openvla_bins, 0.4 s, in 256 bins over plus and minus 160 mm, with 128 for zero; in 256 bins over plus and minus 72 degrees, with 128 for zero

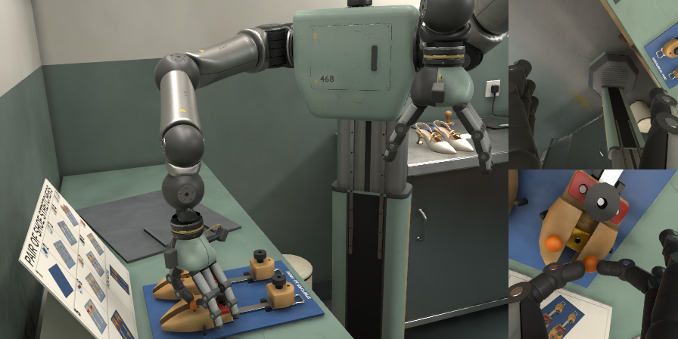R -112 259 954, 7 96 26, 79 11 -60, 11, tips 0 -18 129, 23 78 145, 0 11 131, -23 78 145. L 298 -21 809, 4 96 29, -89 -10 45, 126, tips 0 76 145, 23 -74 147, 0 -74 147, -23 -74 147. Base. Camera 1429, -4 -96 -29

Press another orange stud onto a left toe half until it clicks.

127 128 129 128 128 128 0 128 128 128 128 128 128 128 128 128 128 128 128 128 128 128 128 128 128 255 128 128 128 128 128 128 128 128 128 128 128 128 128 128 128
